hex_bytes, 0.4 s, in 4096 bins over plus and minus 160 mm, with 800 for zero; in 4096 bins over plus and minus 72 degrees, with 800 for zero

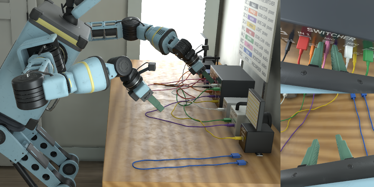R 85 526 1392, 68 71 18, 24 0 -97, 39. L 357 575 1887, 70 71 1, 3 -2 -100, 19. Base. Camera 679, 1 33 94, 100 -4 0

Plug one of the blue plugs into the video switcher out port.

82982582F7FB7FF80591E7FF8057BF800800800CB87FB800800
